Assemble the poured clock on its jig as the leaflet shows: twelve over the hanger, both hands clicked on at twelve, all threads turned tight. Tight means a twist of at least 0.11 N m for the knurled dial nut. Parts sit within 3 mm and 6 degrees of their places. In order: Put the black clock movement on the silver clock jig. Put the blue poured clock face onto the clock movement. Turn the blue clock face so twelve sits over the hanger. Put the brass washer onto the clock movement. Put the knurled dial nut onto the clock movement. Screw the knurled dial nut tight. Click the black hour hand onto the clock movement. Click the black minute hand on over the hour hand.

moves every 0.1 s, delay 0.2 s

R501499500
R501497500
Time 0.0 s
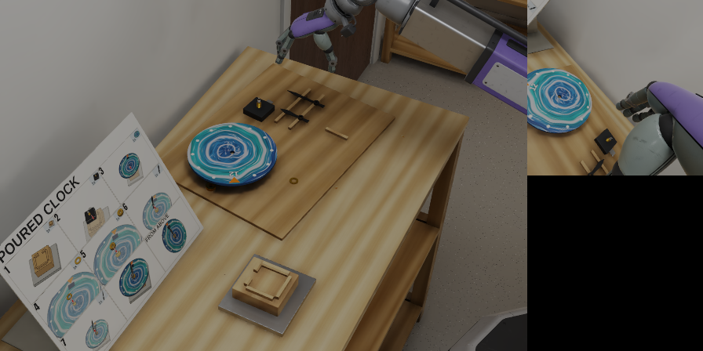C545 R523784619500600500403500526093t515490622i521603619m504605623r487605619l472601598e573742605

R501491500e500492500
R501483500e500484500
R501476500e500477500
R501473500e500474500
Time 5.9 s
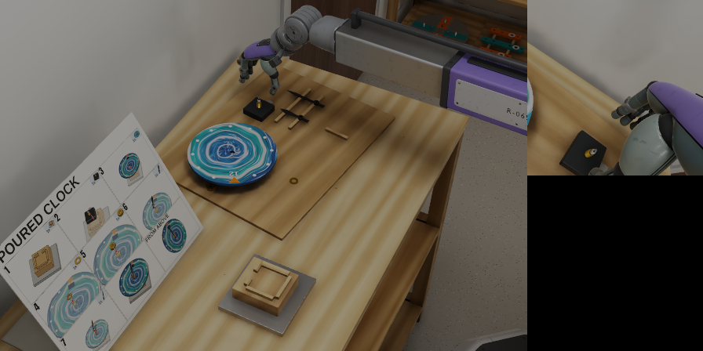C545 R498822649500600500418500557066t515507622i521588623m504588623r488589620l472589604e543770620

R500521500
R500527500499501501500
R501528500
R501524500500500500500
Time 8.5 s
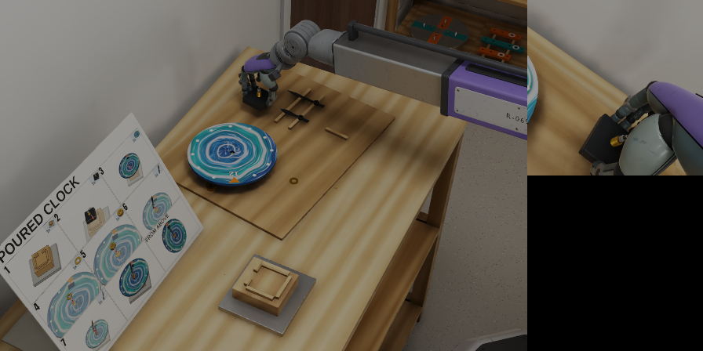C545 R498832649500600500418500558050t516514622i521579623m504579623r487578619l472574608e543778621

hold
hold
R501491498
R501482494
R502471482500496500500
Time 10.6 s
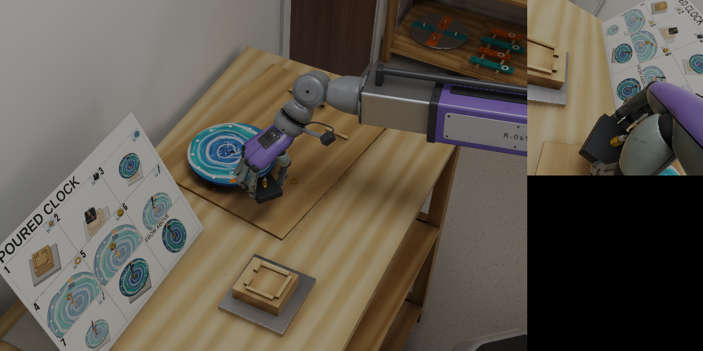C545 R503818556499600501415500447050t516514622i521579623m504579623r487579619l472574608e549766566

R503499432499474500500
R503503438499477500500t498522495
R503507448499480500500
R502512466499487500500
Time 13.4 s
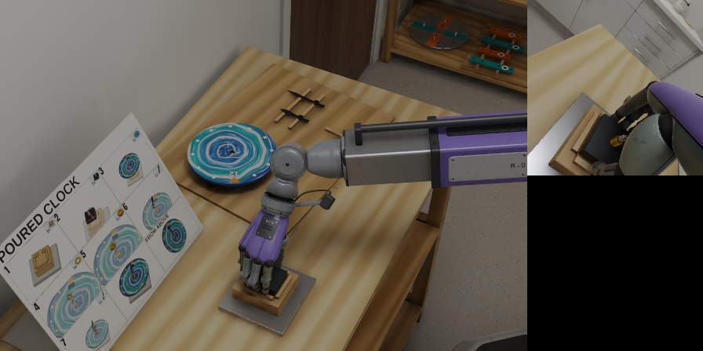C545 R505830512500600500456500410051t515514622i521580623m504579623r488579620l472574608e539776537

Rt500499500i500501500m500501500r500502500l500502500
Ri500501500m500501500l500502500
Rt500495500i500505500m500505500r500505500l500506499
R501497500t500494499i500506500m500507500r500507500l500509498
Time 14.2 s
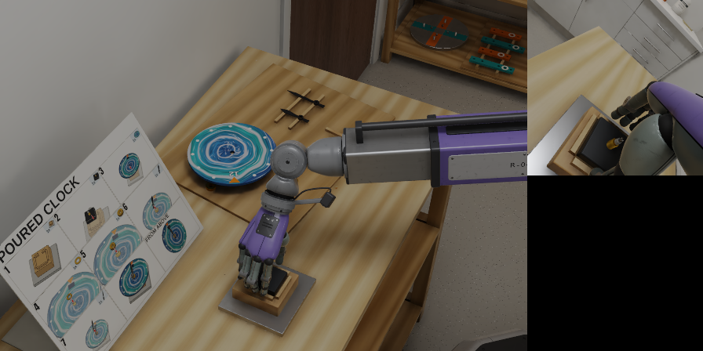C545 R505828512500600499457499410066t515506622i521587623m504587623r488587620l472584606e539775537

R506468527513489503500t500509500i500491500m500489500r500490500l500491501
R508485541522482504500t500506500i500491500m500489500r500490500l500496500
R509495546525479504500t500505500i500490500m500495500r500494500
R509499546527478504500t500505500m500495500r500494500
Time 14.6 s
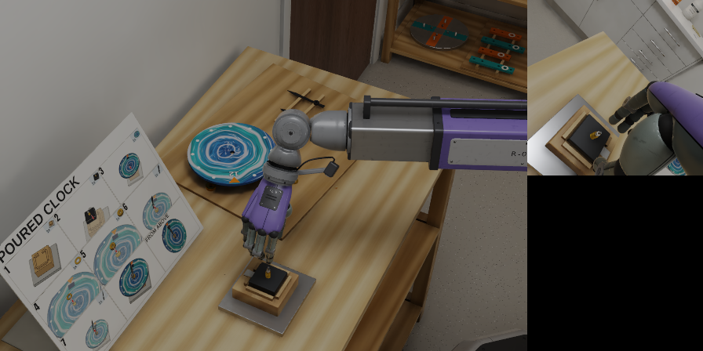C545 R506814520496599511466509407040t515519622i521576623m504573623r488574620l472571608e540761539

R510501546527478505500t500507500i500493500m500496500r500496500l500498500
R510501546527479505500t500504500
R511501547527479504500t500505500
R511502547527478504500t500504499i500497499m500498499
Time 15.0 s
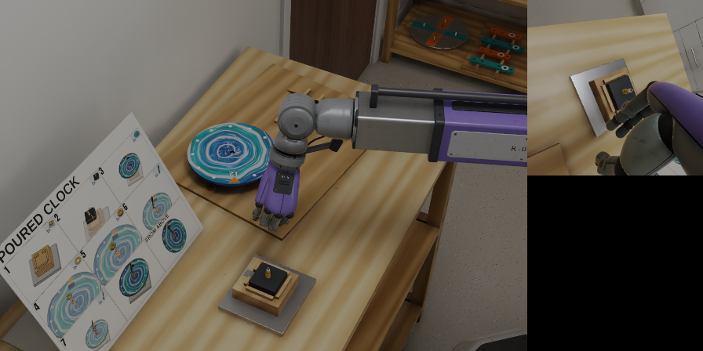C545 R509813540480588544493543410026t515525622i521566623m504566623r488567620l472569608e542756541

R511502547527478504500t500503500i500500499m500500499
R511502548527478505500i500501500
R511502548527479505500m500501500
R511505547527479505500
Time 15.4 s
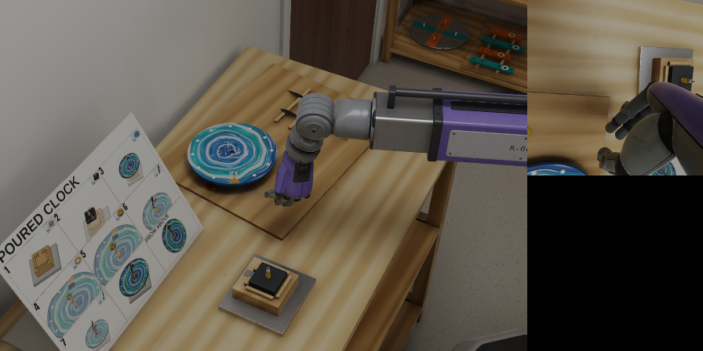C545 R512813561458565563514574434019t515530622i521564622m504564622r488566620l472568608e550758543

R510511545525481504500
R509519540520484503500
R507529529512490502500
R505533519506495501500
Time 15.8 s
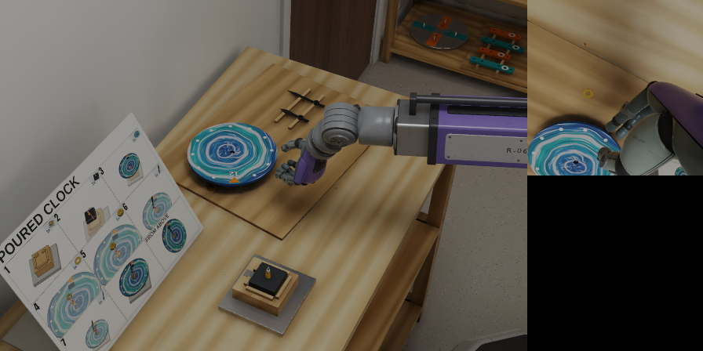C545 R515816580435538566522593469020t516530622i521565623m504565623r488566620l472568608e562767548

R503529511
R502520506
R501510502500500500500
hold
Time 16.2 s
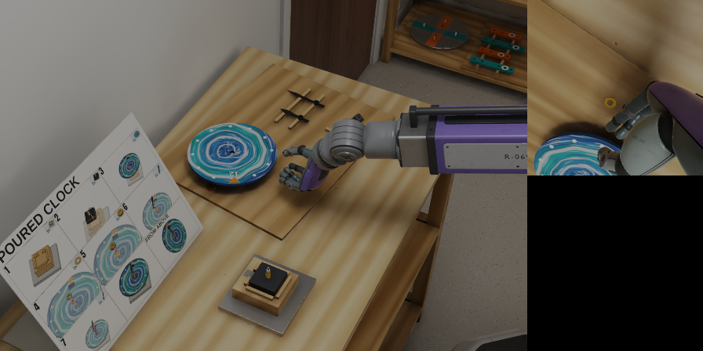C545 R516828588430531564523595479020t516530622i521565623m504565623r488566620l472568608e566779553

hold
R499505502
R497511505
R493513509
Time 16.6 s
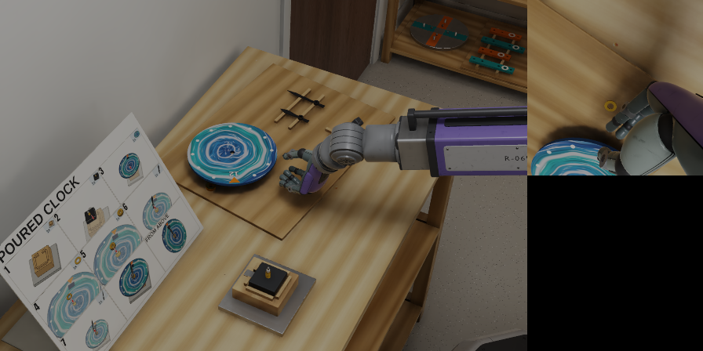C545 R516830588430531564523595479020t516530622i521565623m504565623r488566620l472568608e566781553

R489511511
R487506513
R487501514
R487499514
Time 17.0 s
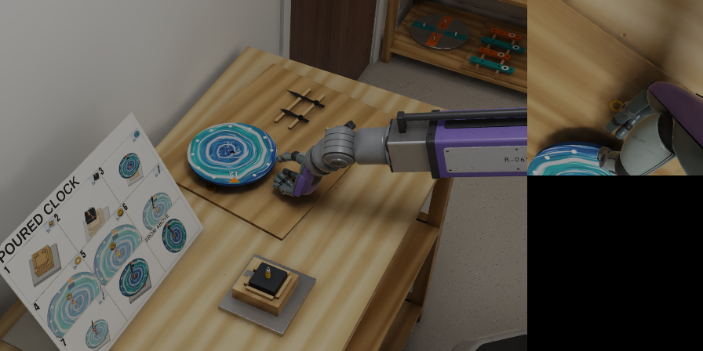C545 R512835592430531564523595479020t516530622i521565623m504565623r488566620l472568608e563786556

R487499513
R488499511
R491499509
R496499506
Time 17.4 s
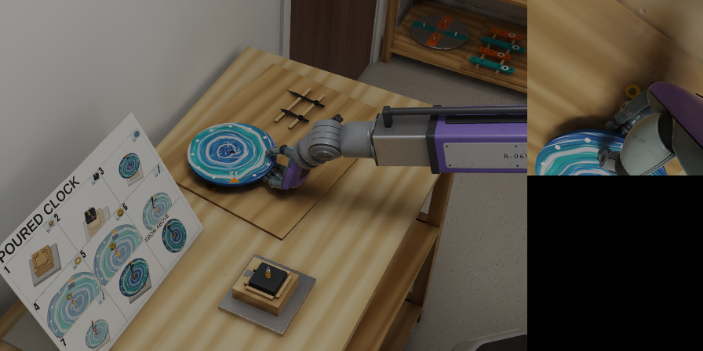C545 R506835597430531564523595479020t516530622i521565623m504565623r488566620l472568608e557786561

hold
hold
Rt499503500i500498500m500499501r500497500
Rt499506499i500495499m500496500r500494500
Rt500506500i500495499m500495500r500494500
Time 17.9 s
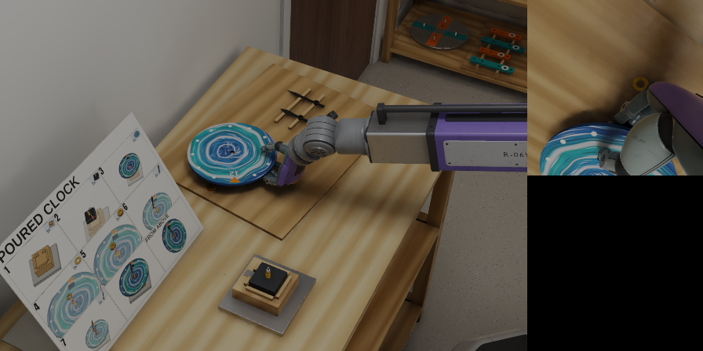C545 R504835599430531564523595479020t516530622i521565623m504565623r488566620l472568608e554786563

Rt500505500i500496499m500494500r500494500
Rt500504500m500495500r500494500
Rt500504500m500495500r500494500
Rt500504500m500495500r500498499
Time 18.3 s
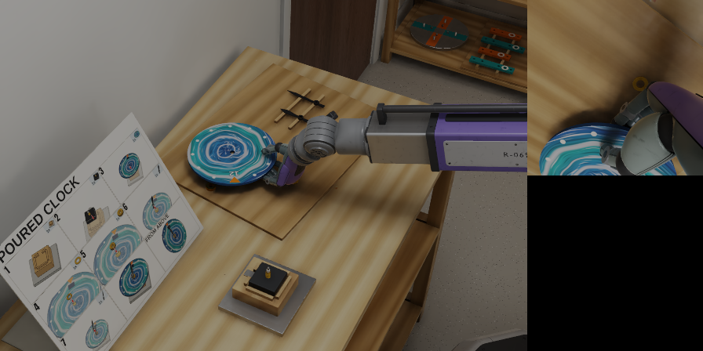C545 R504835599430531564523595479010t515536622i521560622m504561623r488560620l472568608e554786563

Rt500499500m500495500
Ri500501500m500500499r500500499
Rt501507498i500503501m500498499r500498499
Rt502517494i500498500m500496498
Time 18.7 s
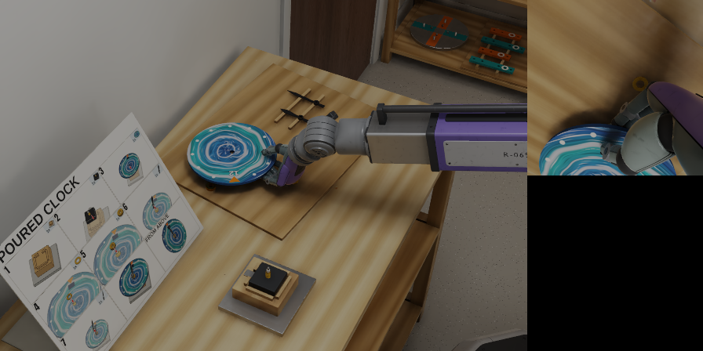C545 R504835599430531564523595479006t515537623i521560622m504556624r487557620l472568608e554786563

Rt503525489i499492498m500493497r500497499l500499500
Rt503523489i499490497m501491496r501496499
R501498500502500502500t503522489i499490497m501489495l500498500
R501496500504500503500r501496499l500498500
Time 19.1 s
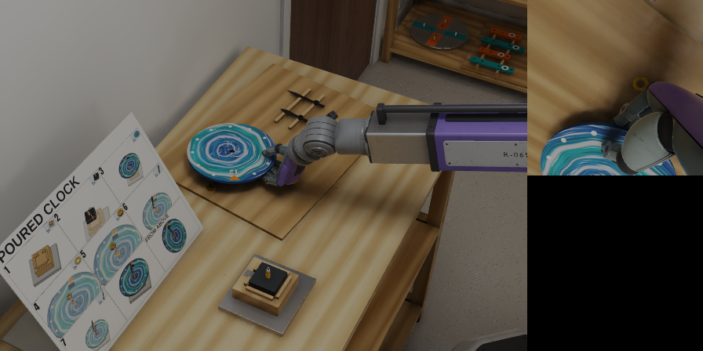C545 R504835599430531564523595479003t515540622i521561622m504557623r487557619l472568608e554786563

R501493500506500506500
R501490500509500508500t502521490l501497500
R502488500512500510500
R501486500513500511500
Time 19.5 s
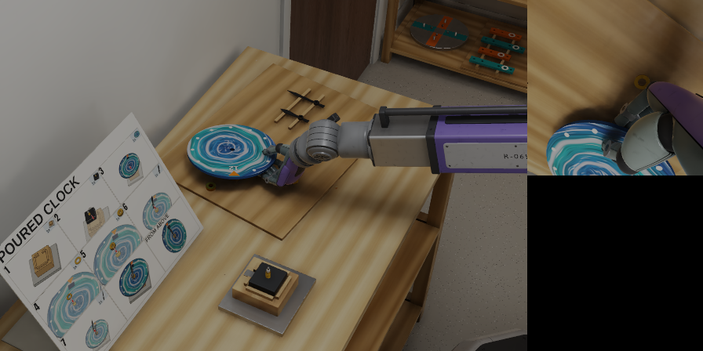C545 R504833599429524566518597484001t516541621i520558622m504555623r488555619l472566608e556787561

R501485499513500512500t501521489l500497500
R501483500513500511500
R502483500513500510500t501522489i500494498l500496500
R501484500512500510500
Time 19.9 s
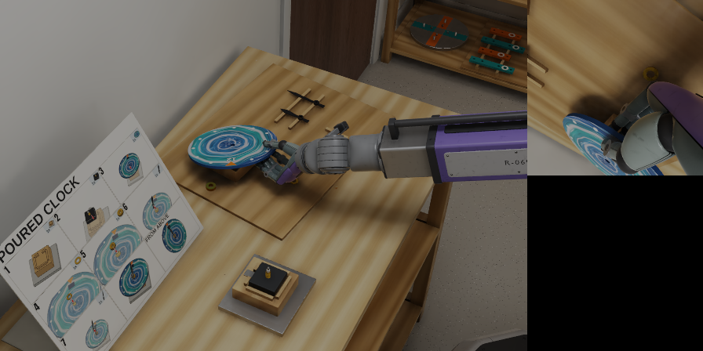C545 R504827599427501568503600502001t516541622i520558622m504555623r488554619l473563608e561791556

R500487499509500508500l500496500
R501491500506500505500
R501495500
hold
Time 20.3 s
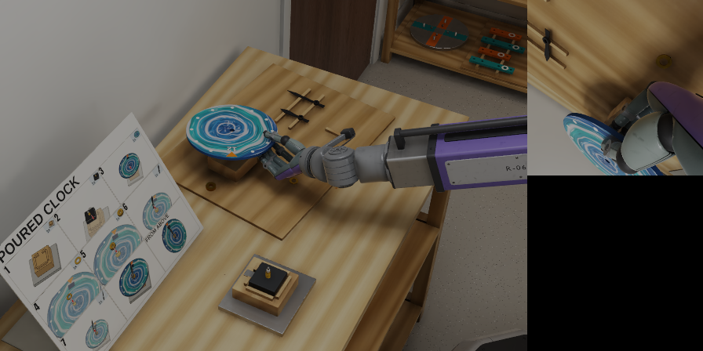C545 R504820599428481567490598518001t516541622i520558621m504555623r488553619l473559608e564794553

hold
Rt500522489l500499500
R501499500500500501500
R502499497
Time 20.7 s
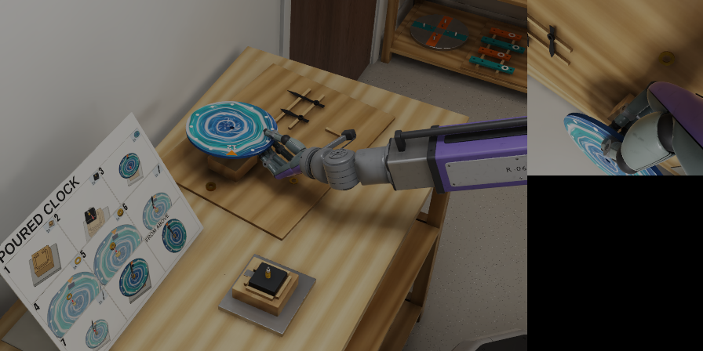C545 R504819599428478566489597520001t516541622i520558621m504555623r488553619l473557607e564794552

R503498491
R505498482500501500500
R506499474
R507499464501501500500
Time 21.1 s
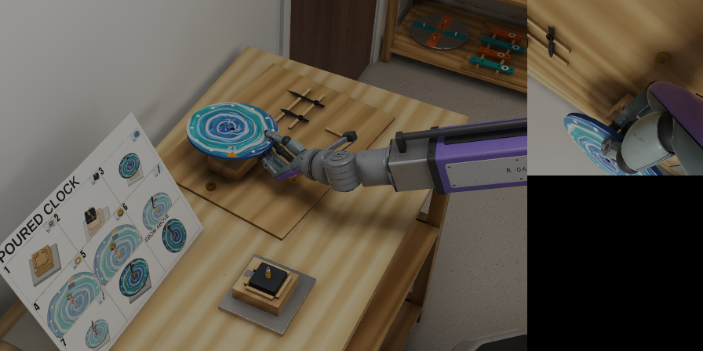C545 R505819597428478566488597520001t516541622i520558621m504555623r488553619l473556607e565794551

R509498456501501499500t499522489m501490495r500499499l500499500
R510498450500502499500
R510498447500502499500
R510498446
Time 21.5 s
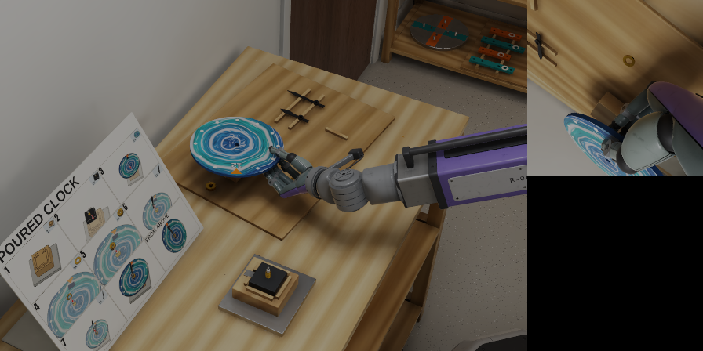C545 R508819582429478567490597521001t516541622i520558621m504555623r488553618l473556607e567794538

R510499447500502499500
R511499446
R510498447501502499500
R510498447
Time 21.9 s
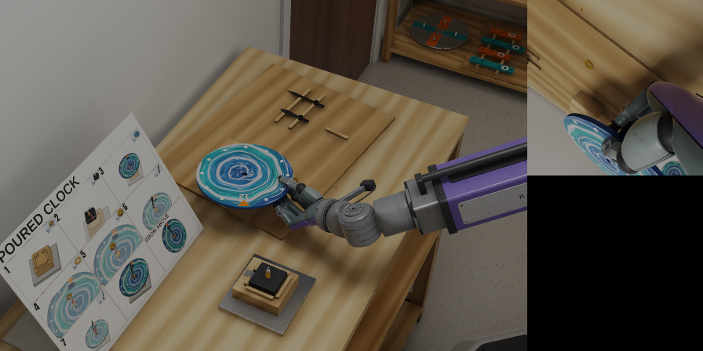C545 R512819560430479569492597521001t516541622i520558621m504555623r488553618l472555607e570793519

R510498446500502500500
R510498447500502499500
R510499447500502499500
R510499450t498521489r499500500l500499500
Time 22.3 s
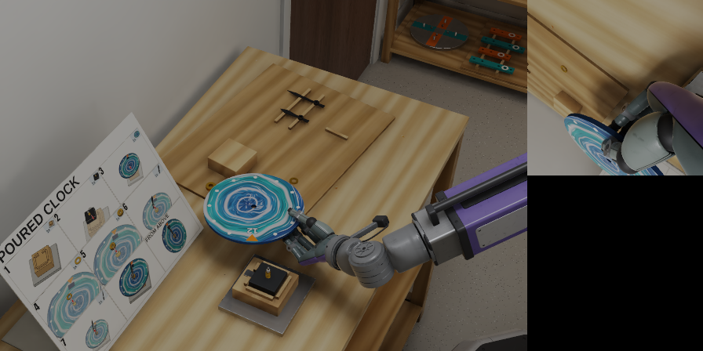C545 R517818537432480570494597522001t516541622i520558621m504555623r488553618l472555607e573793500

R509499453501501500500
R507501461501502499500
R505504470
R503505481
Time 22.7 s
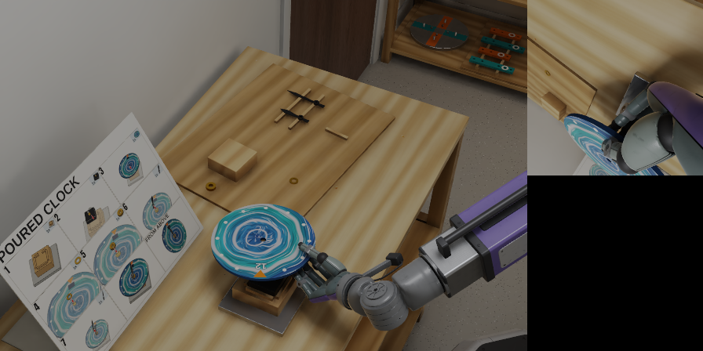C545 R522818515433481572496597523001t515541622i520558621m504555623r487554618l472554607e575793482

R502506491
R501504497
hold
Rt498521489i501495499r501499500l500501500
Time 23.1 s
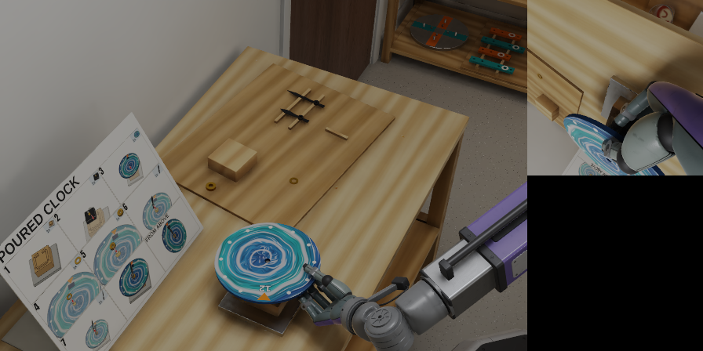C545 R523821506434481573497597523001t515541622i520558621m504555623r487554618l472554607e575795473

hold
R501500501
R501502502
R501505502500500501500
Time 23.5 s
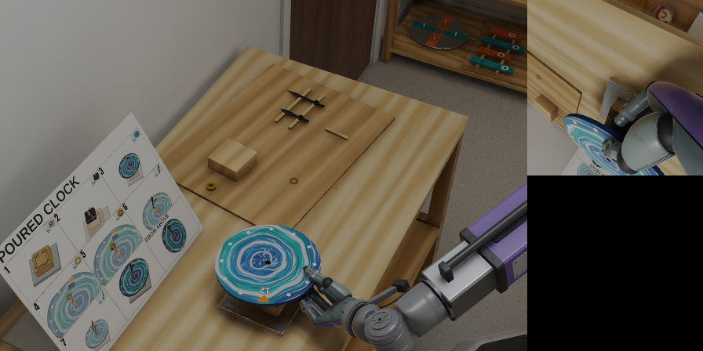C545 R523821506434481573497597523001t515541622i521558622m504556623r488554618l472555607e575795473

R500507501
R500507501r500498499
R501507501
R501507501
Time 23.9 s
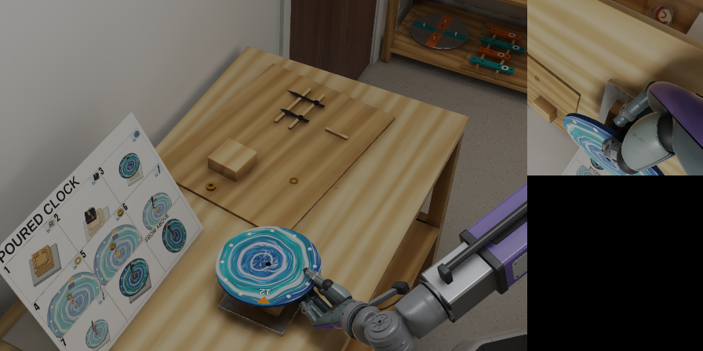C545 R523823506434481573497597523001t515541622i522558622m504556623r488554618l472555607e575797473

R500507500
R500507501
R501507501
R501507501
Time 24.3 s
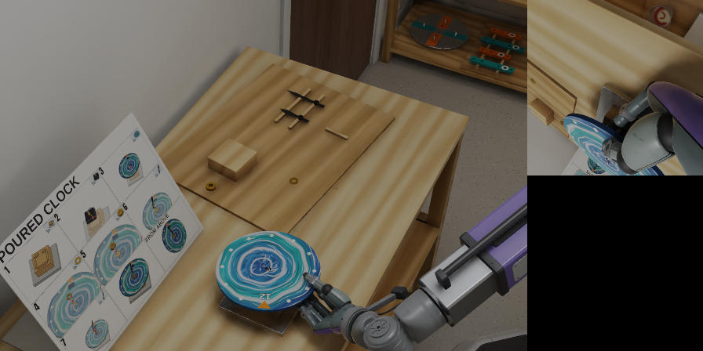C545 R523827506434480573497597523001t515541622i522558622m504555623r488553618l472555607e574800473

R500507500
R500506501
hold
R501500501
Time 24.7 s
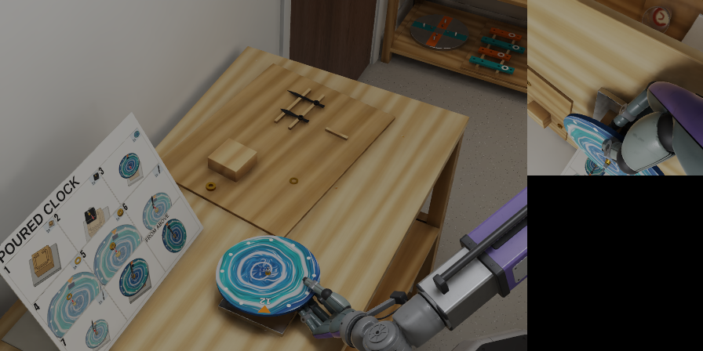C545 R523830506434480573497597523001t515541622i522558622m504556623r488553618l472555607e574803473

hold
hold
R500499500494500502500t498516493i499496499m500492497
R500498500488501504500t499505498i500499500m500497499r500499500
R501497501486501502500t500499500i500501500m500501500r500501500
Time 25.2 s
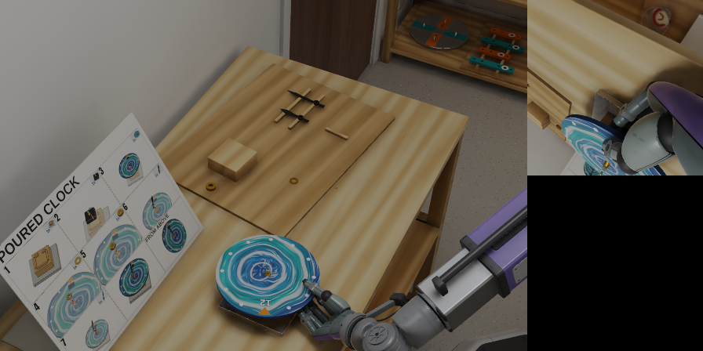C545 R523831506434481572497597523001t515541622i522558622m504556623r488553618l472555607e574804473

R501497501488500498500l500501500
R500497501493499498500t500500499i500502500r500501500l500502500
R501498500t500500499m500501499
R507498497t500498499i500504500m500503499r500502500l500504500
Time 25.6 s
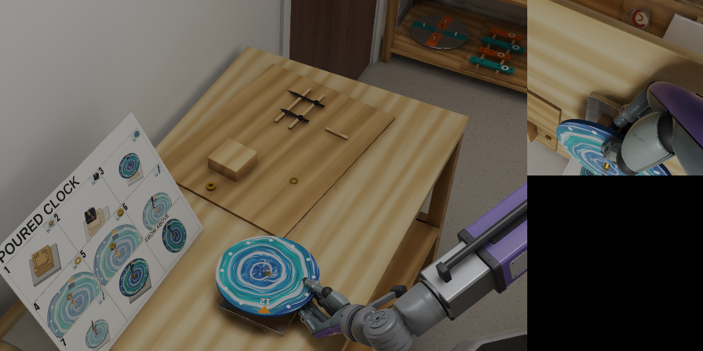C545 R524831506435493575496600506005t515538622i522559622m504557623r487555619l472555607e575798476

R515498493t500493499i500507500m500507499r500506500l500507500
R524498488t500492500m500506500r500507500l499509500
R528495485498500499500t500496501i500503501m500503501r500507500l500506500
R523483488492501493500t500496501i500505501m500503501r500506500l500506500
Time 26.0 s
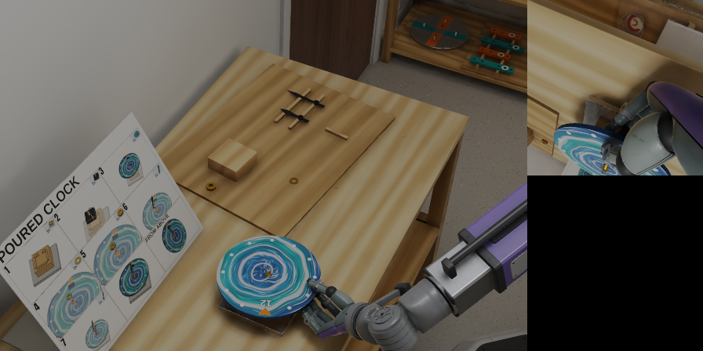C545 R526831504434494575496600504010t515536621i522563622m504560622r487558619l472559607e578796476

R514469493485501487500t500495500i500507500m500506500r500507500l501506500
R505460499479501482500t500491500i500510500m500509500r500509500l501507500
R497459503475500479500t501500500i499500499m500500499r500499500l500500501
R487467507474500478500t500499500i499501499m500501500r500500501l500501500
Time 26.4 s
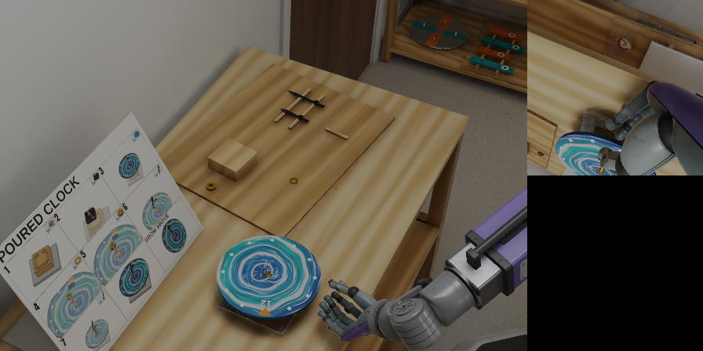C545 R536824499435509575506600493023t515529622i522570624m504566623r487567619l472568608e584785475

R478478511474500478500t500498500i500503499m500502500r500502500l500503500
R470487515474500478500t500492500i500509500m500508500r500508500l500508499
R467492517474500478500t500490500i500511500m500510500r500510500l500509499
R465495518473501478500t500488500i500511500m500511500r500511500l500511498
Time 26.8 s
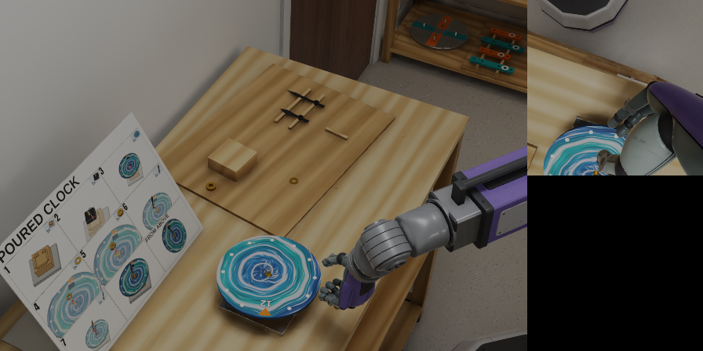C545 R532813500445555563536584459030t515526622i521573623m504569623r487569620l473571608e570761488

R465497518473501478500t500488500i500511499m500511500r500511500l500511497
R465499518474500479500t500488500i500511499m500511500r500512500l500511497
R465503519475500480500t500488500i500511498m500512500r500512500l499510497
R468514517479500483500t500488500i500511498m500512500r500510500l500508497
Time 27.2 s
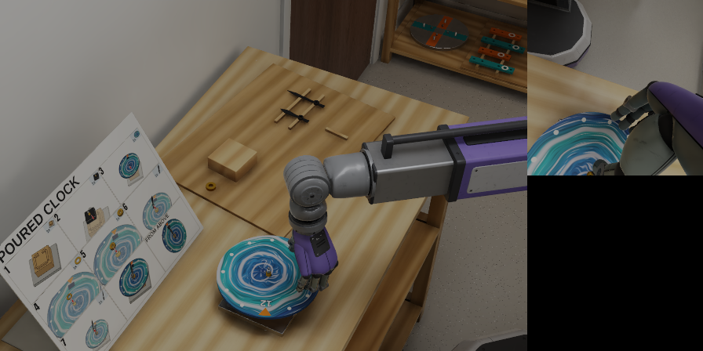C545 R519812506470588536558547433056t515513622i521587623m504582623r487582619l473583606e540755508

R474523514484500487500t500488500i500510497m500512500r500511500l500508497
R484524509491500493500t500489500m500511500l500508496
R493518505t500491500m500509500r500507501l499507496
R499510502500500500500
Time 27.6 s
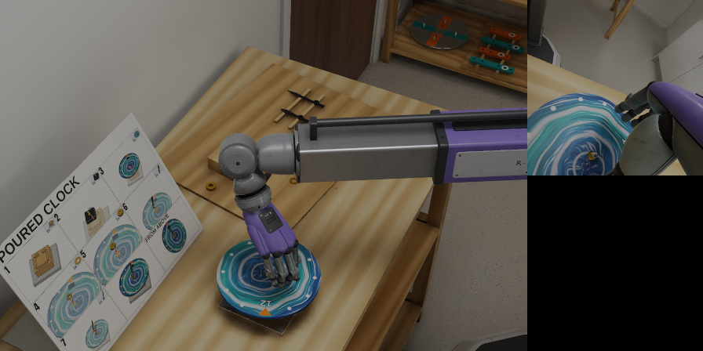C545 R507818511494600507565509425084t515499622i521600620m504596623r487596620l472594602e514764526

hold
Rr500503499
hold
hold
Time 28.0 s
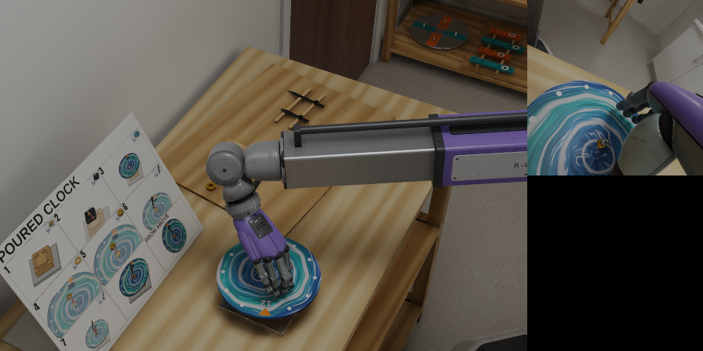C545 R504823512496600504566506425093t515490622i521603619m504605623r487603621l471601599e511769529

Ri499500500m500494501r500499500
Ri497500500m500474499r500482503l501494503
Ri496500500m501446484r501453496l502471507
Ri496500500m502441468r503434472l507444495
